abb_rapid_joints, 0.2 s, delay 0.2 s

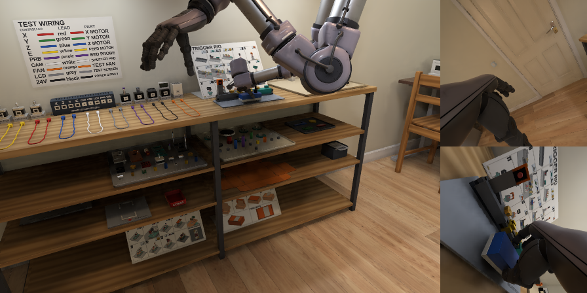R joints 4 3 71 -54 -87 64, 365 -446 896, -46 -37 -81, 42 -89 18, 25, tips 15 19 124, 23 73 125, 5 45 63, -12 43 56, -28 40 50. L joints 10 16 130 155 106 -143, 472 334 1141, 12 23 -97, -62 -74 -25, 96, tips 15 12 123, 26 -105 124, 5 -106 125, -16 -106 122, -40 -102 103. Torso joints 701. Base. Camera 217 993 1236, 20 -90 -39, -98 -20 -5
T_ROB_R: MoveAbsJ [4.2,3.2,70.6,-53.6,-87.3,64.3], vmax, fine, tool0;
T_ROB_R: g_MoveTo 24.5;
T_ROB_R: Set_thumb [15.2,19.4,124.2];
T_ROB_R: Set_index [22.9,73.3,125.3];
T_ROB_R: Set_middle [5.0,44.6,63.0];
T_ROB_R: Set_ring [-11.8,43.1,56.1];
T_ROB_R: Set_little [-27.8,40.3,50.3];
T_ROB_L: MoveAbsJ [10.3,16.5,130.2,155.0,106.1,-143.5], vmax, fine, tool0;
T_ROB_L: g_MoveTo 96.0;
T_ROB_L: Set_thumb [15.0,12.0,123.1];
T_ROB_L: Set_index [25.9,-105.4,124.4];
T_ROB_L: Set_middle [5.0,-106.2,125.3];
T_ROB_L: Set_ring [-16.1,-106.3,121.7];
T_ROB_L: Set_little [-39.7,-102.0,103.2];
Set_torso [700.9];
Set_base [0.0,0.0,0.0];

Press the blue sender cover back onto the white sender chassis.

T_ROB_R: MoveAbsJ [4.3,3.2,69.8,-53.7,-86.9,64.9], vmax, fine, tool0;
T_ROB_R: g_MoveTo 9.0;
T_ROB_R: Set_thumb [21.0,53.6,113.1];
T_ROB_R: Set_index [19.9,40.5,113.2];
T_ROB_R: Set_middle [5.0,44.6,62.9];
T_ROB_R: Set_ring [-11.7,43.2,56.1];
T_ROB_R: Set_little [-27.6,40.3,50.3];
Set_base [-0.1,-0.1,0.0];
